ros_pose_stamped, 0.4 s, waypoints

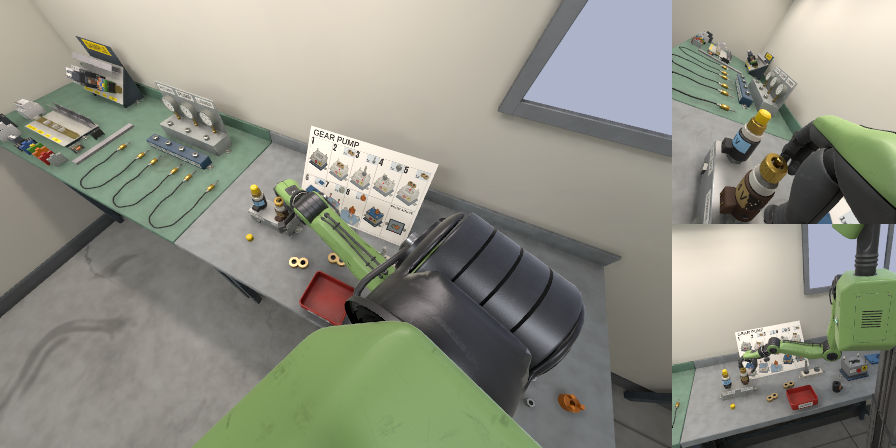R 565 -260 1020, 34 -5 -94, 93 -17 34, 46, tips 15 17 124, 23 80 126, 6 76 125, -10 40 66. Head -43 58. Camera 101 -50 1658, 39 -36 -85, -68 -73 0
pose: {position: {x: 0.5651, y: -0.2602, z: 1.0203}, orientation: {x: 0.755, y: 0.632, z: 0.113, w: 0.131}}
gripper: {position: 0.0459}
thumb: {thumb_x: 0.0151, thumb_y: 0.0172, thumb_z: 0.1240}
index: {index_x: 0.0232, index_y: 0.0803, index_z: 0.1256}
middle: {middle_x: 0.0059, middle_y: 0.0761, middle_z: 0.1253}
ring: {ring_x: -0.0099, ring_y: 0.0399, ring_z: 0.0662}
head: {pan: -0.750, tilt: 1.006}

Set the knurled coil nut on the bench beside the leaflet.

pose: {position: {x: 0.5780, y: -0.2460, z: 1.0247}, orientation: {x: 0.774, y: 0.627, z: 0.056, w: 0.069}}
gripper: {position: 0.0449}
thumb: {thumb_x: 0.0152, thumb_y: 0.0171, thumb_z: 0.1240}
index: {index_x: 0.0237, index_y: 0.0767, index_z: 0.1255}
middle: {middle_x: 0.0060, middle_y: 0.0756, middle_z: 0.1250}
ring: {ring_x: -0.0099, ring_y: 0.0398, ring_z: 0.0653}
head: {pan: -0.734, tilt: 1.008}
